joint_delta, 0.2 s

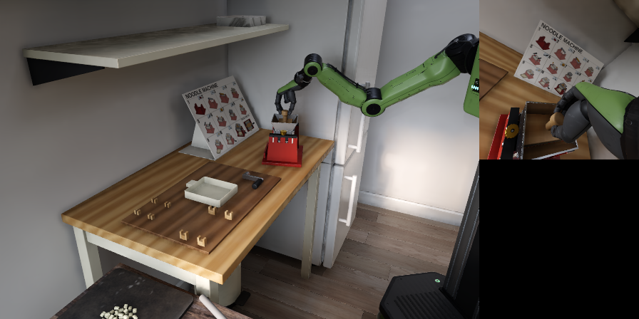R joints 42 28 83 -99 37, 611 -431 1019, -1 1 -100, 63 -78 -2, 21, tips 14 30 124, 23 66 125, 5 66 124, -10 43 56. Torso joints 730. Base. Camera 1030 985 1467, -15 -90 -41, -99 16 0

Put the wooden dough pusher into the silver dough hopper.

R491498497511505485t503525491i498485495m501489495r500500500
